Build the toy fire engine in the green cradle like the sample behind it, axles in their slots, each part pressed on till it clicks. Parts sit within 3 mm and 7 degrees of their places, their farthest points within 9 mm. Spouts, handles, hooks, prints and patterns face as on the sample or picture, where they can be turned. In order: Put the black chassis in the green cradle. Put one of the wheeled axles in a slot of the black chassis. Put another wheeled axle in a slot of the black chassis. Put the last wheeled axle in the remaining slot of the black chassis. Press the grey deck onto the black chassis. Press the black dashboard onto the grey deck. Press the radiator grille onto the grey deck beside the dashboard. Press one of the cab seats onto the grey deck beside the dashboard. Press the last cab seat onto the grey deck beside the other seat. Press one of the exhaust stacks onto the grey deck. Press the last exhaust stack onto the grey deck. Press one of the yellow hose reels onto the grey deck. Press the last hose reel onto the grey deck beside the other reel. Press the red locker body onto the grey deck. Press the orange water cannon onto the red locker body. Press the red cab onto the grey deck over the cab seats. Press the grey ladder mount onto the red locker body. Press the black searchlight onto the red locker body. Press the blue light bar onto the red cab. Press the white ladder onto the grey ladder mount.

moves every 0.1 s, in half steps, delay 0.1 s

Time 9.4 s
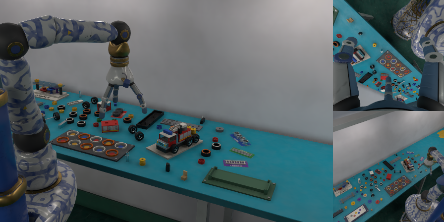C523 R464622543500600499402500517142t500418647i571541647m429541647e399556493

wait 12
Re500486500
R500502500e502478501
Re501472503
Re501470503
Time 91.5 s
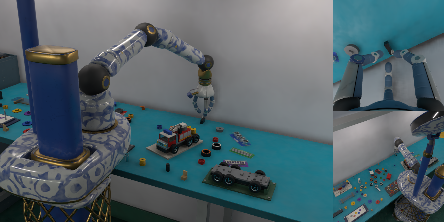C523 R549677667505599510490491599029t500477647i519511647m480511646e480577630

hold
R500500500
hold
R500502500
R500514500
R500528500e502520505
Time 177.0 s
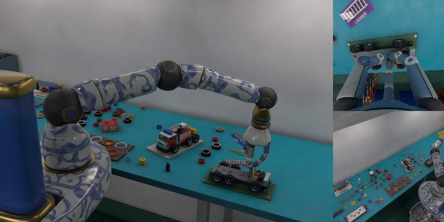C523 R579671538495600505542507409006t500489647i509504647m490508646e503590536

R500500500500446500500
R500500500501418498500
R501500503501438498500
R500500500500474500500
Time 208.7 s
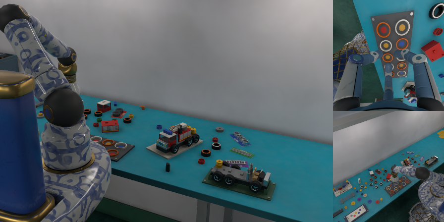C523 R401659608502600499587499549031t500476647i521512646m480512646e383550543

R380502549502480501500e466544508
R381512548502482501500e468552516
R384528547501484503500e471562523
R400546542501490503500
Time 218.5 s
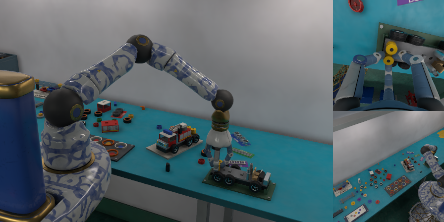C523 R549676542501600500573499431020t500482647i515509646m484509646e479574558

R500500500500528500500
R500500500500554500500
R500500500500566500500
R500500500500562500500
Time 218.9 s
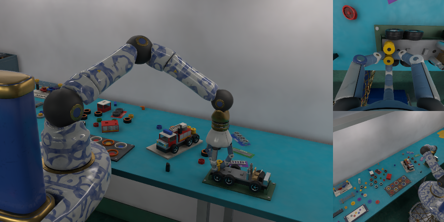C523 R549676542501600500554499416020t500483647i516509646m485510646e479575559

R500500500500536500500
R500500500500504500500
R500500500500474500500e503502499
R500500500500456500500i498500499m501497499
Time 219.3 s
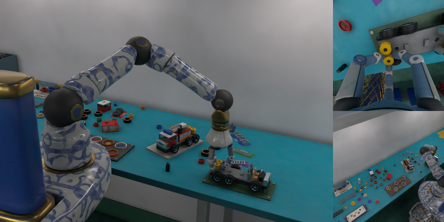C523 R549676542501600499537499407020t500483647i516509646m485510646e478576560

R500500500500466500500
R500500500500486500500
hold
hold
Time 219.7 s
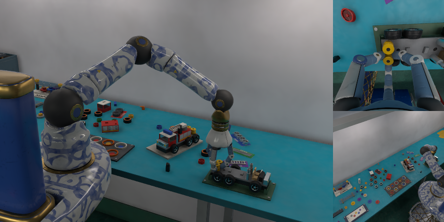C523 R549676542501600500554499416020t500482647i515509645m484509646e479576559

R500506500t500505497i495497498m507496497
R500512500t500511495i489493495m513493494
R503516499t500516492i483489490m519489489
R503518499t500517491i480488487m522488487
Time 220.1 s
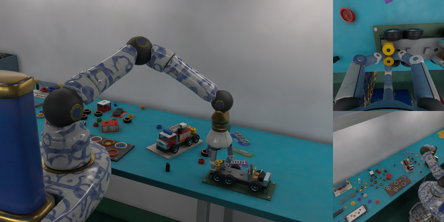C523 R549677542501600500554499416017t500484646i514508645m485508645e479576560

R500524500t500519489i478487485m524488485
R500528500t500520489i477487484m525488484
hold
R502526501
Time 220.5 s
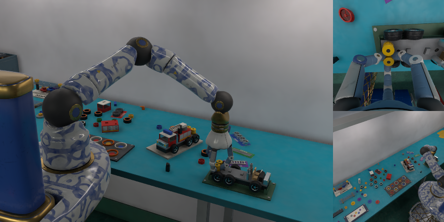C523 R549678542501600499554499416015t500485645i514508644m485506644e479577559

hold
hold
R500518500t500510496i488493494m514494494
R500510500t500499500i499500500m501500500
R500504500i501500500m499500500
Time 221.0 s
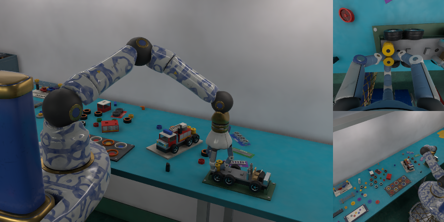C523 R549678542501600499554499416016t500485645i514508644m485506644e479577559

R500500500t500499500i501501500m499500500
R500498500t500499500i501501500m498501500
Rt500498500i502501500m498501500
Rt500491500i507504500m493505501
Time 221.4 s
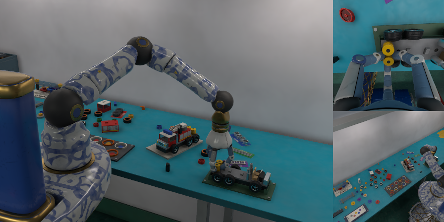C523 R549677542501600499554499416020t500483645i516509645m482507644e479576559

Rt500490501i508504501m491507502
Rm490509503
Rm491510503
Ri502501501m491510503
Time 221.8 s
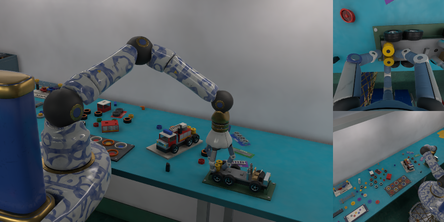C523 R549677543501600500554499416035t500473646i522513645m478510644e479576559

Rm493510503
Rm494509502
Rm496509502
Rm497509502
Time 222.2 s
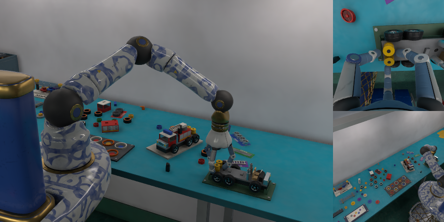C523 R549677543501600500554499416042t500472646i524514646m472514646e479576559

Rm499508502
hold
Rm502507501
R504498498m503506501
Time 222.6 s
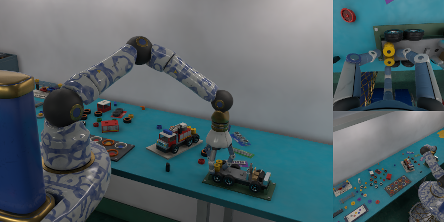C523 R549677543501600499554499416044t500472646i524514646m469516647e479576559

R504486498m504506501
R499466502t500494500i505503500m499509500
R488442509t500488500i510506500m492510499e475468504
R470426524500498500500t500484500i514508500m487504499e455458511
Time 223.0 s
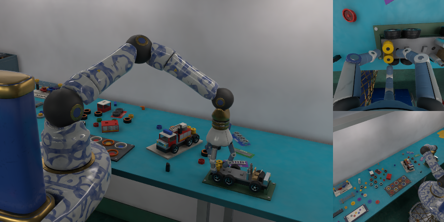C523 R549674542501600499554499416046t500471646i525514646m472522648e478574559

R447422546500496500500t500487500i512507500m490500499e433450517
R426434566499492502500m495497499e415448521
R412456579499484502500e409458522
R405478586499474502500e408468521
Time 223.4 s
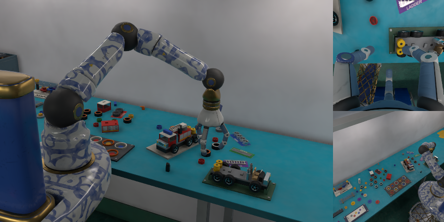C523 R539658551501600500557499418074t500455647i538522646m460524647e464564562

R402492587499468502500e410476518
R400498588499466502500e413480511
R401500589501464503500e418484506
R401500589502464501500e422488504
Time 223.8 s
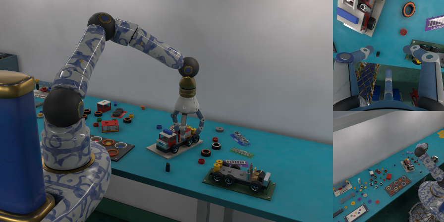C523 R519655569501600499573499431075t500454647i540523646m461523646e445558566

R400500588500464500500
R400500588499464502500
R402500587499464502500
R402500587499464502500e439504498
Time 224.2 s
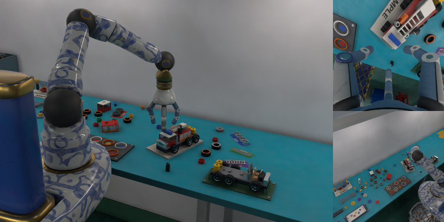C523 R498655588501600499588499453075t500454647i540523646m461523646e429556566

R402500587502464501500e443508500
R402500587502464501500e449512501
R402500587500464500500
R400500588500464500500
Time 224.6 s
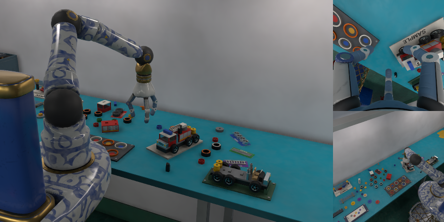C523 R477655607501600499597499478075t500454647i540523646m461523646e416557566

R401498589502464501500
R403504585502464501500e471530511
R404516584501466503500e474542517
R410530582502470501500
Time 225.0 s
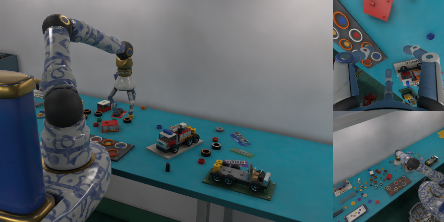C523 R457656625501600499600499504075t500454647i540523646m461523646e409562567

R424548569502480501500
R443558553502488501500
R461562536502494501500
R479556520
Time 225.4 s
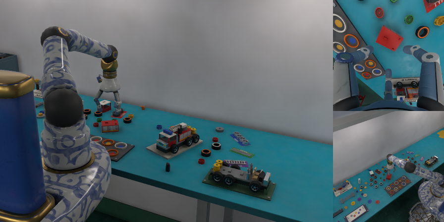C523 R440665640501600499598499520075t500454647i540523646m461523646e406573572

R493542508
R499524502
R501510498
R503504499
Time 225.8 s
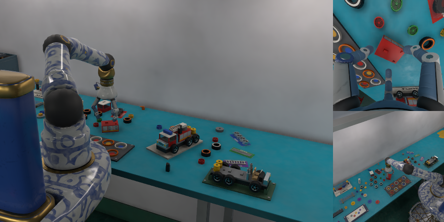C523 R437674643501600499598499521075t500454647i540523646m461523646e406579575

hold
hold
R500512500
R500526500
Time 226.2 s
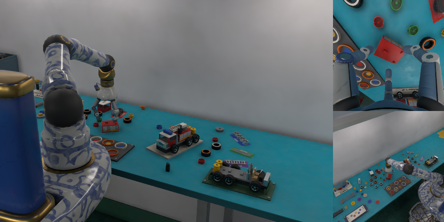C523 R437675642501600500598499521075t500454647i540523646m461523646e406580575

R500534500
R500532500
R502526501
R502518501
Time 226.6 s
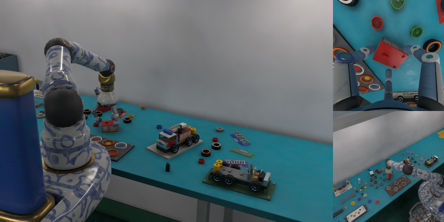C523 R437681642501600500598499521075t500454647i540523646m461523646e406583576

R500508500
hold
hold
Rt500503500i498499500m502498500
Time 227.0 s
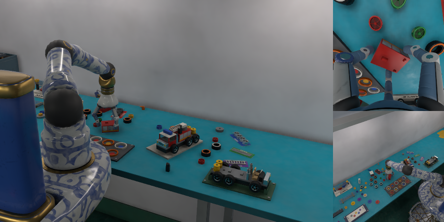C523 R437683643501600500598499521075t500454647i540523646m461523646e407584576

Rt500505500i496498500m504497500
hold
Rt500505500i496497500m504498500
Rt500505500i496497500m504498500
Rt500505500i496497500m504498500
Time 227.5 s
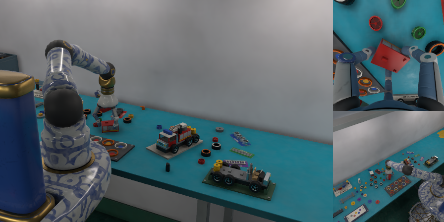C523 R437683643501600500598499521066t500460647i536521646m464520646e407584576

Rt500499500i499500500m500500501
Rt500505499i494497499m506496499
Rt500510498i487493497m513492497
Rt500515496i482490494m518490494
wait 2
R501486498i484491495
R501470498t500512497e492486493
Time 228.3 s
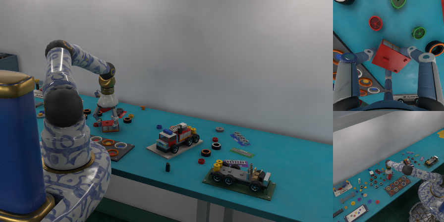C523 R437683643501600500598499521060t500463646i533519646m466519646e407584576

R507446495e494472490
R516430488e499456486
R532414472e502438480
R547406458e503430474
